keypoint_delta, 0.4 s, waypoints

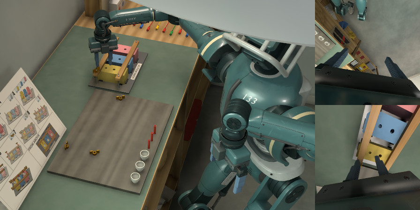R -181 1237 1652, -1 100 0, 95 1 30, 43. L 216 991 855, 0 100 0, 42 0 -91, 110. Base. Camera 1336, 2 66 75, 100 -4 0

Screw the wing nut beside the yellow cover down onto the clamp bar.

R514500464506501502498500499 L500500500 B500500500
